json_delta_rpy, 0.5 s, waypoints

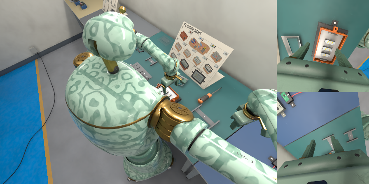R 307 -428 190, 0 0 -100, -84 54 0, 52. L 368 -30 94, 1 0 -100, -96 26 -1, 86. Base. Camera -97 -331 855, 34 49 -81, 65 -74 -18

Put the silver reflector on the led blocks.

{"right": {"position": {"x": 0.4, "y": -0.1, "z": -0.2}}, "left": {"position": {"x": 137.3, "y": 22.2, "z": -1.6}, "rotation": {"roll": 0.1, "pitch": 0.1, "yaw": 11.9}, "grip": 0.85}, "base": {"forward": 0.1, "left": -0.2, "turn_left": 0.0}}
